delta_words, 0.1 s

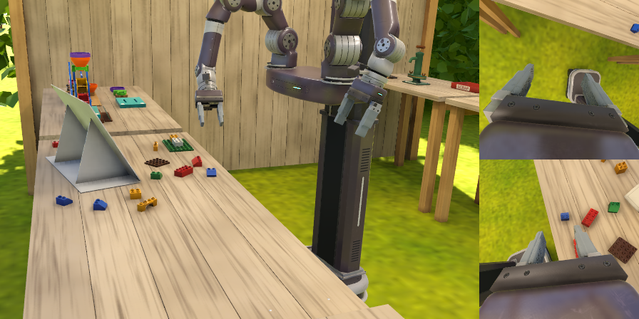R -87 386 1711, 15 69 -70, -98 -1 -21, 56. L 309 300 1328, -39 92 -5, -37 -10 92, 94. Base. Camera 543, 1 29 96, 100 -3 0

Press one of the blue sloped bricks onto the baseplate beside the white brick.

R right 0 L away 1 tipaway 0 B503510498
